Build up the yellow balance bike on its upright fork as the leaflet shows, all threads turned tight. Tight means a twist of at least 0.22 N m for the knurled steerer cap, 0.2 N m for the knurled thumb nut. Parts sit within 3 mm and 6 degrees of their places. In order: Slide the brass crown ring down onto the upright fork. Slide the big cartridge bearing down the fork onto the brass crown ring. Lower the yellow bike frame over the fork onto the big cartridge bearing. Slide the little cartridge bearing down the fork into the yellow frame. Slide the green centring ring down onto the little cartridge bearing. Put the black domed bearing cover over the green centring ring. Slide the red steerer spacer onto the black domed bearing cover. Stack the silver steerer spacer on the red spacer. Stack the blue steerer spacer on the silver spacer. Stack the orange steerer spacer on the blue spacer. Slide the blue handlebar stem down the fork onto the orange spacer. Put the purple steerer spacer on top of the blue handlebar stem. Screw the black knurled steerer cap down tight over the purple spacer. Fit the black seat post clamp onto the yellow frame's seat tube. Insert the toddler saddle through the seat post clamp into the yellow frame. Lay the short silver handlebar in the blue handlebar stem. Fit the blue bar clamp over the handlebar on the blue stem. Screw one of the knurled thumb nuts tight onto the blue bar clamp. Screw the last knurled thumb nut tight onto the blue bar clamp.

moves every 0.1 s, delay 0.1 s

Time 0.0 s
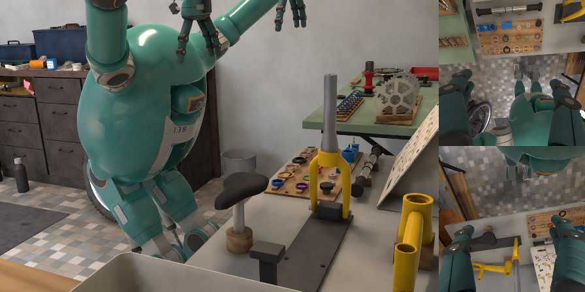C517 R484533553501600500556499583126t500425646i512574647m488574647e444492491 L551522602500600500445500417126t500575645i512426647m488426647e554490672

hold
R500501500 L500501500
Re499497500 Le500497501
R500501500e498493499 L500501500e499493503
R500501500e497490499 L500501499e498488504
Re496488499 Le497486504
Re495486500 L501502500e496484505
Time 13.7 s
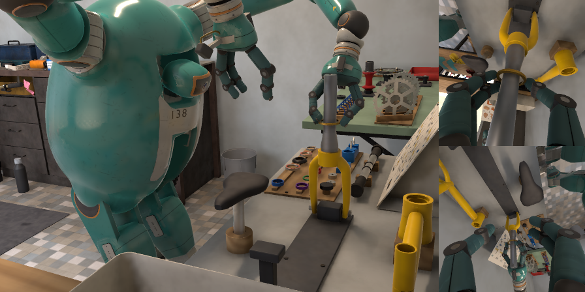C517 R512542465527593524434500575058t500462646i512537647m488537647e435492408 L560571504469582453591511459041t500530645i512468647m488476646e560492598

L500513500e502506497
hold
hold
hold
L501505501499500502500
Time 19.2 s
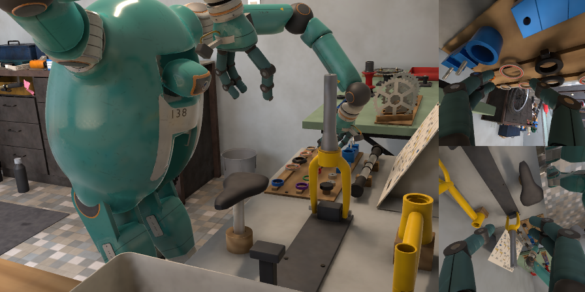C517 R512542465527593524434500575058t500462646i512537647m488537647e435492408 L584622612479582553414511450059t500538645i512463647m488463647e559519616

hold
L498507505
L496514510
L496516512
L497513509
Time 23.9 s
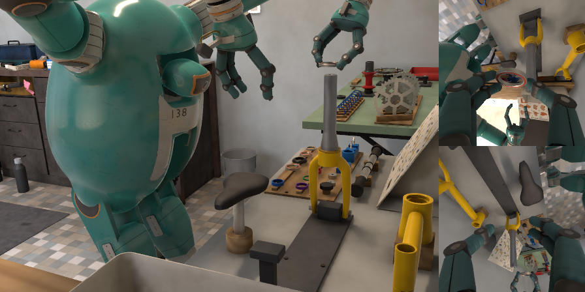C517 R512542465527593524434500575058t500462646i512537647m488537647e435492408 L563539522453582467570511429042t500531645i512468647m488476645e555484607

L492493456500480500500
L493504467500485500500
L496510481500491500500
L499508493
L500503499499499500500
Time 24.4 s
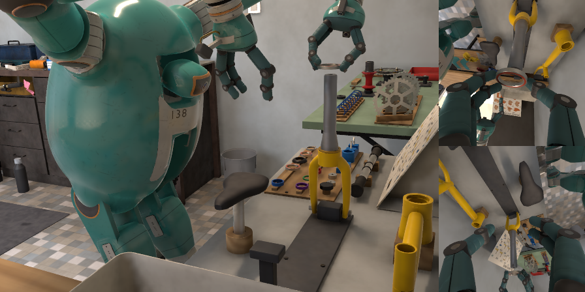C517 R512542465527593524434500575058t500462646i512537647m488537647e436492408 L559539504464583456586511451042t500531645i512468647m488476645e555480600

hold
L500500500
L501501500
L501510499
L501520499
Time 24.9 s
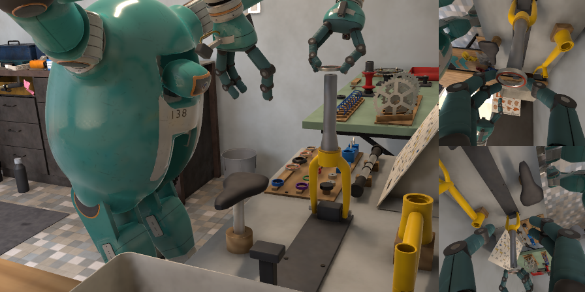C517 R512542465527593524434500575058t500462646i512537647m488537647e436492408 L559540504465582455587511452042t500531645i512468647m488476645e555481600

L501530499
L501537499e506512495
L500541500
L500540500
L500541500
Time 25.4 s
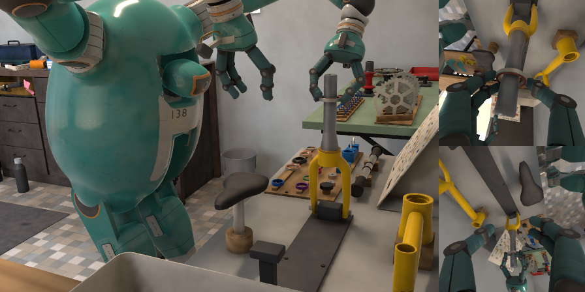C517 R512542465527593524434500575058t500462646i512537647m488537647e435492408 L559559504464582455587511451042t500531645i512468647m488476645e558487598

L500538500
L500531500
L500523500
L500512501
hold
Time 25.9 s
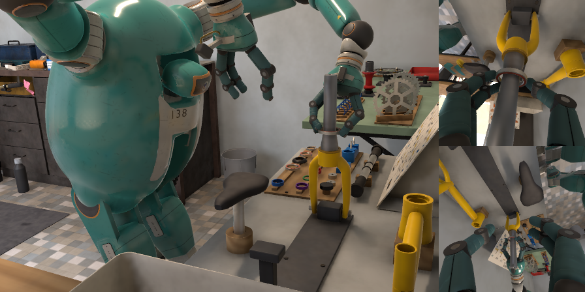C517 R512542465527593524434500575058t500462646i512537647m488537647e436492408 L559576504464582456587511451042t500531645i512468647m488476645e561496595

L500500500
hold
hold
L500504500501500500500
L500508500502500500500
L500511500
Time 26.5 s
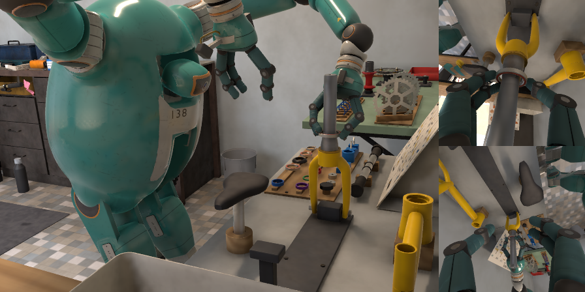C517 R512542465527593524434500575058t500462646i512537647m488537647e436492408 L559578504464583456587512451042t500531645i512468647m488476645e561497594

L501510500
L501510501
L500509500
hold
L500501500
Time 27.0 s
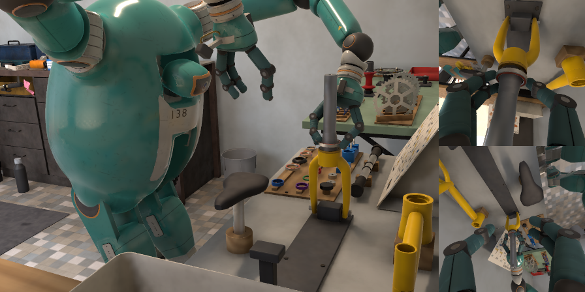C517 R512542465527593524434500575058t500462646i512537647m488537647e436492408 L559583504464583457587512451042t500531645i512468647m488476645e562500593

hold
hold
R507507496498498499500 Lt500497499i500505499
R515516491496497499500 Lt500499500i500500501
R524525485494496498500 Lt500501500i500498500m500498500
R531530482493495497500 L500500500t500503500i500497500m500497500
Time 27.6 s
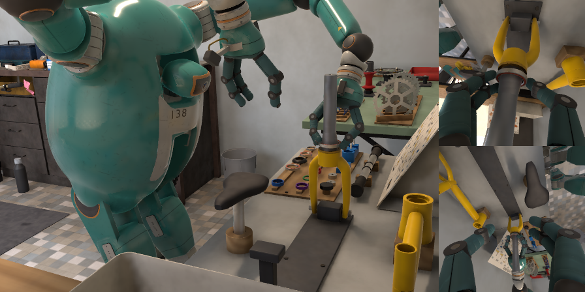C517 R517546462527594521432504573058t500462646i512537647m488537647e438494408 L559583504465583457587512451044t500532645i512466647m488476645e562500593

R534534480492494496500 Lt500504500i500496499m500495500
R534535479491494496500 Lt500507500i500494500m500489501
R535535479491494496500e522515504 Li500497500m500490501
R535535479492494496500e522515505 L500498500m500492501
R536535479492494495500e521517506 L502491502m500495500
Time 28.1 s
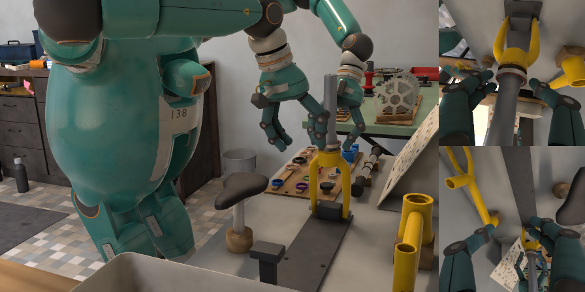C517 R535565450531595510425518563058t500462646i512537647m488537647e450503408 L559583504465583457587512451058t500538645i512461647m488465646e562500593

R535536479492494495500 L505483507m500497500
R535534479491494494500 L515481520
R535537479491494495500 L521486533500499500500t500499500m500501500
R536536479492494495500 L517478537499496498500t500496500i500503500m500503500e489486535
R535534480493495494500 L507466536498494497500t500499500i500501500m500500501e482477541
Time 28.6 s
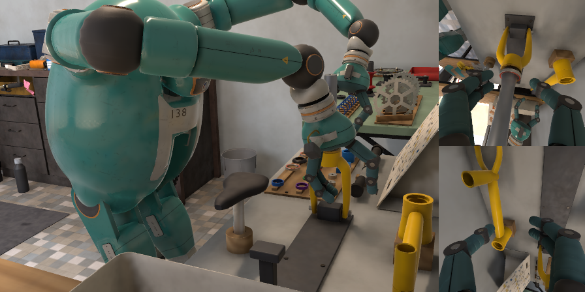C517 R555585438538593499420533550058t500462646i512537647m488537647e462514412 L567575514466583456588511453060t500539645i512461647m488462646e560497601

R531534482493495495500 L497456532498491497500t500496500i500503500m500503500
R527531486494496496500 L491452528497490496500t500501500i500501500m500500501
R521528491 L489454527497490496500
R513521496 L490459524498491497500m500499500
R506511498500500499500 L492467518499493498500
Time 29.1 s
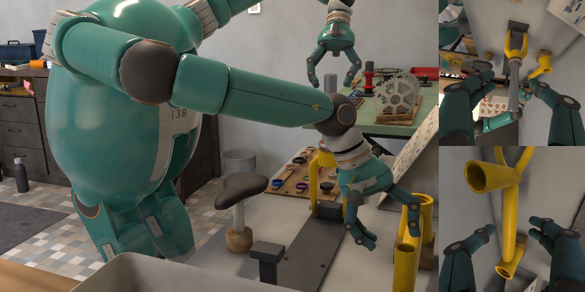C517 R569602429543590494419541541058t500462646i512537647m488537647e473526419 L565551530480582447595502469057t500537645i512463647m488463647e548485626

R502503499 L494477512499496499500
L497489506499498499500
hold
hold
R500500500
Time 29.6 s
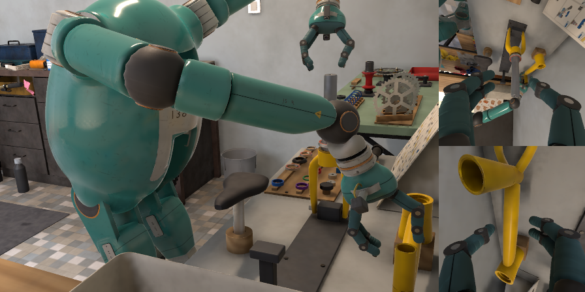C517 R570603429543590494419542541058t500462646i512537647m488537647e474528420 L563542535486582444597500475058t500538645i512463647m488463647e541484635

R500502500
R503509499
R506517497499501500500
R507519498e508509510
R507517498e508508509
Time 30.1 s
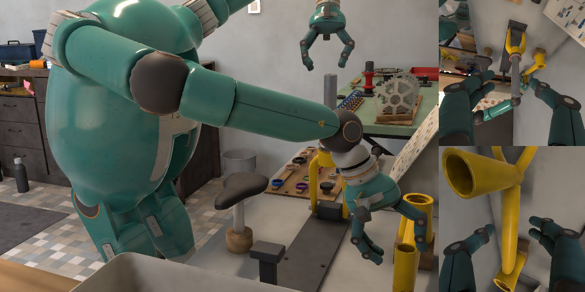C517 R572608428543590493420542542058t500462646i512537647m488537647e476531421 L563542535485582444597500474058t500538645i512463647m488463647e541484635

R507515499e506509509
R505514500 L500500500
R503505499
R500502500
hold
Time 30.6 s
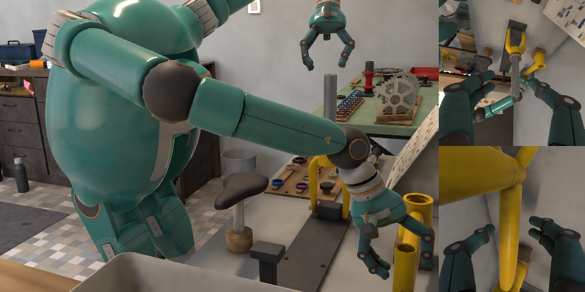C517 R574615428543590493420542542058t500462646i512537647m488537647e479535426 L563542535485582444597500474058t500538645i512463647m488463647e541484635

Rt500504500i500496500m500496500
Rt500512500i500488500m500488500
Rt500512500i500488500m500488500
Rt500513500i500488500m500488500
Rt500504499i500498499m500498499
R500501500t500514495i500492497m500492497
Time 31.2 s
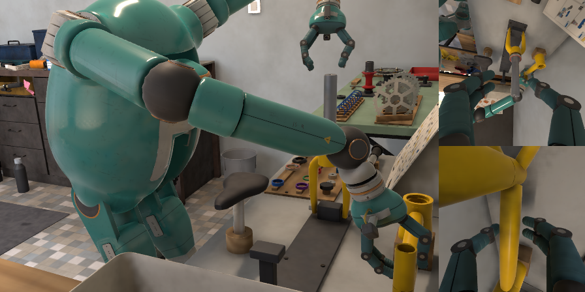C517 R574614427544590492420543542034t500473646i512524647m488524647e479535425 L563542535485582444597500474058t500538645i512463647m488463647e541484635

Rt500525489i500484494m500484494
Rt500533482i500476490m500476490
Rt500531484i500476491m500478492
Rt500533483i500473490m500475491
Rt500532484
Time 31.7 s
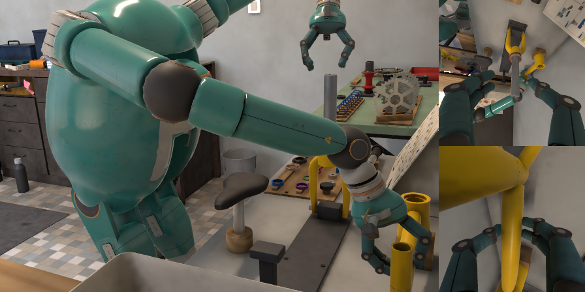C517 R574615427543590493420542542027t500478644i512523645m488521645e479535426 L563542535485582444597500474058t500538645i512463647m488463647e541484635

hold
hold
R500489500
R500477500
R502465500m500474489
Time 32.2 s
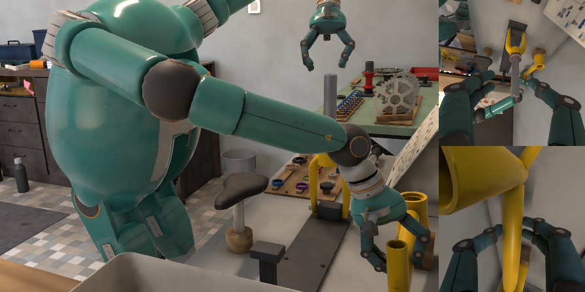C517 R574612428542590493419541542026t500480643i512524646m488523646e479534425 L563542535485582444597500474058t500538645i512463647m488463647e541484635

R500459502t500529485i500470487m500472487
R496457506501500500500
R492458511
R487458516501500501500e492472491
R484457520501499502500e492471493
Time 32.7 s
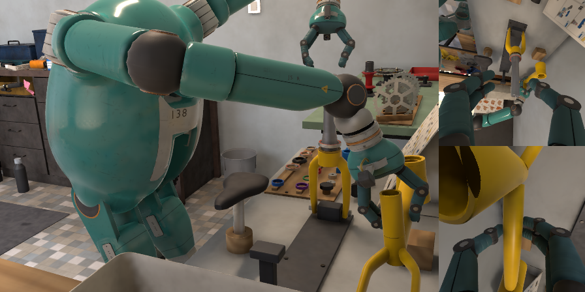C517 R572591431543590493419542542026t500480643i512524647m488523646e476523420 L563542535485582444597500474058t500538645i512463647m488463647e541484635

R483457522502499503500e492474494
R483459522t500528486m500472487e493476495
R483459521501500502500e493476496
R483457521501499502500e494476498
R483457522502499503500e495477500
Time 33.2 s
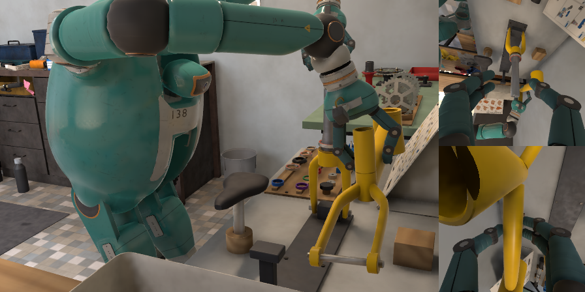C517 R563568443539592495417538542026t500480643i512524647m488523646e471509417 L563542535485582444597500474058t500538645i512463647m488463647e541484635

R483458522e496478502
R484458522502499502500e495479502
R483457522502499502500e496477504
R483459521501499503500e498478505
R483457521501499503500e498478506
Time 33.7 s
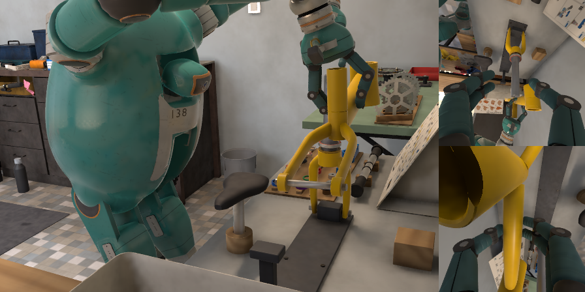C517 R554546455536593498415533541026t500480643i512524647m488523646e468496418 L563542535485582444597500474058t500538645i512463647m488463647e541484635

R483458521e499479507
R484457521501500502500e498478508
R483458522502500502500t500528487i500470486m500471487e499479509
R484462521502499502500e499480509
R487486517501499503500
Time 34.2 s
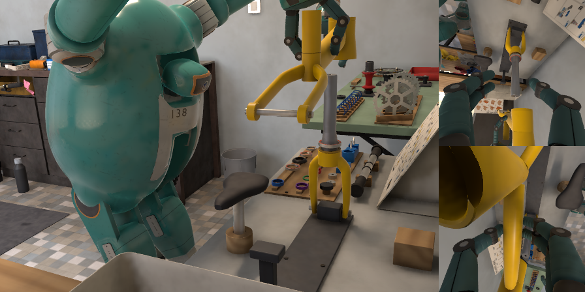C517 R544524468532595501413529541026t500480643i512524646m488523646e467485422 L563542535485582444597500474058t500538645i512463647m488463647e541484635

R491511512501499503500
R495523506501499502500
R498522501
R499513500501500500500
hold
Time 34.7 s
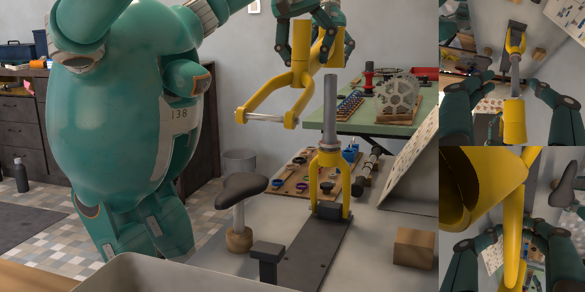C517 R541531472528596502412525540026t500480644i512523646m488522646e468485422 L563542535485582444597500474058t500538645i512463647m488463647e541484635

hold
hold
R499502499501500499500
R498506498501501497500
R498507498502502496500
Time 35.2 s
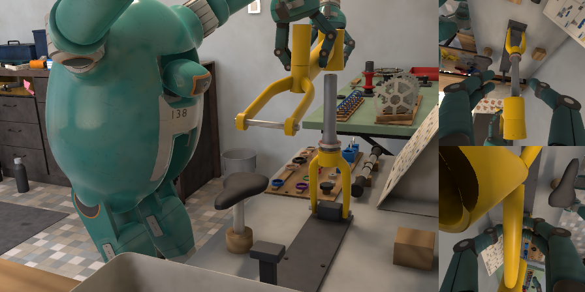C517 R541532472530595503412526540026t500480644i512523646m488522646e468487421 L563542535485582444597500474058t500538645i512463647m488463647e541484635

R498507498502501497500
R499508499501500498500
R499512500e498503498
R500516499t500528487m500471486e499504498
R499520500
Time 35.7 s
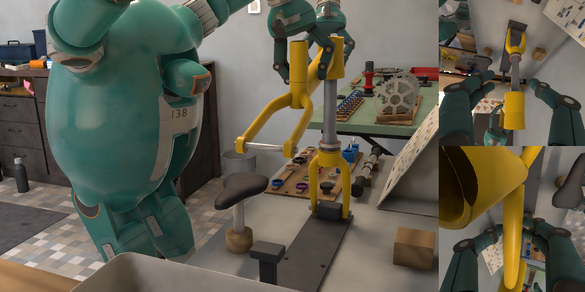C517 R541539471534594504414529542026t500480644i512523646m488522646e465490419 L563542535486582444597500474058t500538645i512463647m488463647e541484635

R499527500
R499530500
R499533500
R499532501
R499532501e504513499
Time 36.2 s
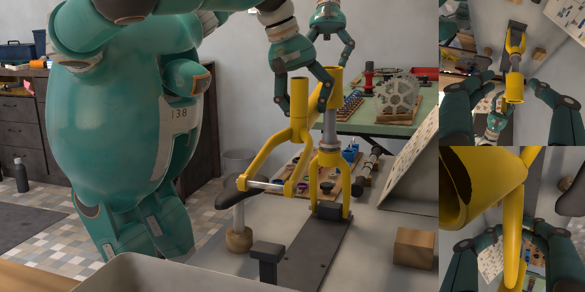C517 R541555471534594504414529542026t500479644i512523646m488522646e467497417 L563542535485582444597500474058t500538645i512463647m488463647e541484635

R499532500e503513499
R499528500e503514499
R499522500e502512500
R498513500e502507500
Re500501500
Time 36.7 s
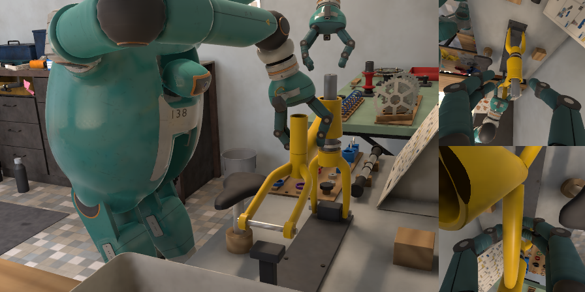C517 R541571471533594504414529542026t500479644i512523646m488522646e468505416 L563542535485582444597500474058t500538645i512463647m488463647e541484635

hold
Rt500528488
hold
hold
R500502501500501499500 L499495490506500499500t500495500i500505500m500505500
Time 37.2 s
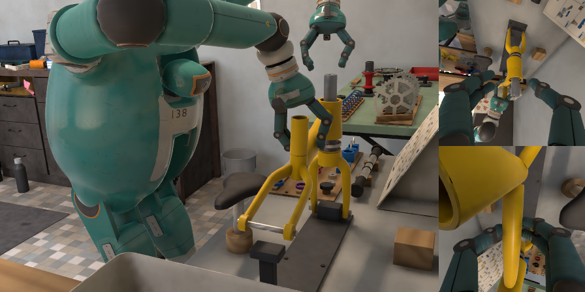C517 R541571471534594504414529542026t500479645i512523646m488521646e468505416 L563542535485582444597500474058t500538645i512463647m488463647e541484635

R500506501500501498500 L498490477513500497500
R500507499500501498500 L497485463519500496500t500495500i500505500m500505500e518466443
R500506498 L495485453525500495500t500495500i500505500m500505500e516458420
R499505499 L495492449528500493500t500499500i500501500m500501500e513466405
R499504500 L494504450527500493500t500496499i500504499m500504499e512488406
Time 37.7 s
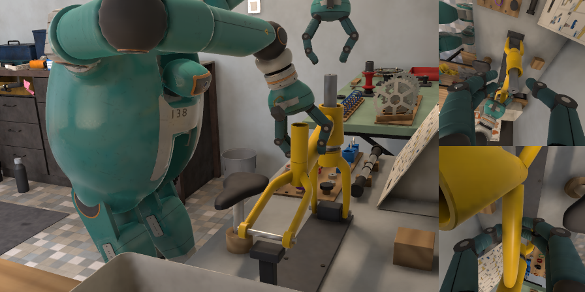C517 R541575471536593503415531544026t500479645i512523646m488521646e469507416 L561536518493596474597500474046t500532645i512469647m488469647e547471610

R499503501 L495522463521500495500t500495500i500506500m500505500e510504426
R500499501 L497533479512500497500
Rt500528487m500473487 L498534492505500499500i500505500m500504500
L499531498t500496500i500504500m500505500
L499528501t500498500i500502500m500502500
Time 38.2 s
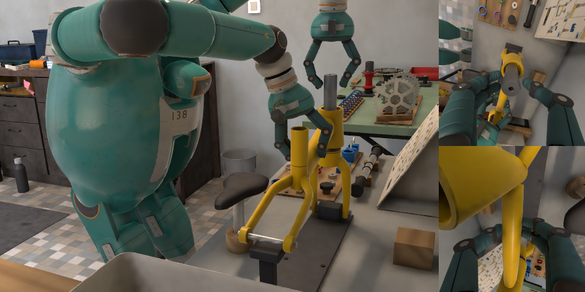C517 R541576471536593503416531544026t500478645i512522646m488521646e469509416 L559550504500600501597500475035t500527645i512475647m488474647e550471576

L500524501t500495499i500504499m500504499
L500514500t500499500i500501500m500501500
Lt500497499i500503499m500503499
Lt500501500i500501500m500500501
Lt500497500i500503500m500502500
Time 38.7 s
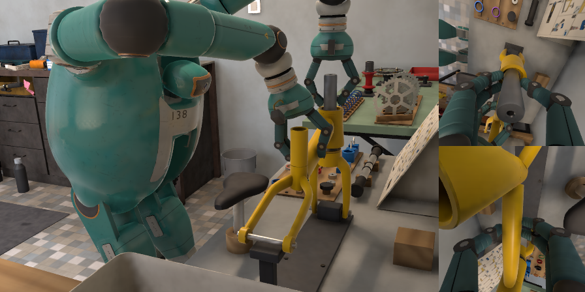C517 R541576471536593503415531544026t500478645i512522646m488521645e469509416 L559558504500600500597500474027t500523645i512479646m488478646e552475575

Lt500494499i500505499m500504499
R500500500 L500504501m500505499
R500501500 L499509501t500502501i500497501m500499501
R500502501 L499512500
R500502501 L499512500t500503501i500495501m500497501
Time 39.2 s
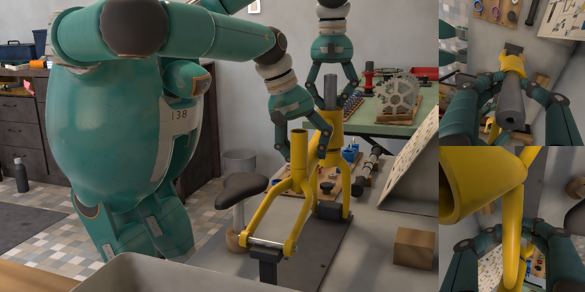C517 R541577471536593503415531544026t500478645i512522646m488521645e469509416 L559560505500600500597500475023t500521645i512482646m488480646e553476575

R500502501500499500500 L499515500t500503501i500494501
R500503501 L499519500
L499518500t500504501i500493502m500496501
Lt500504502i500493503m500496502
Lm500496502
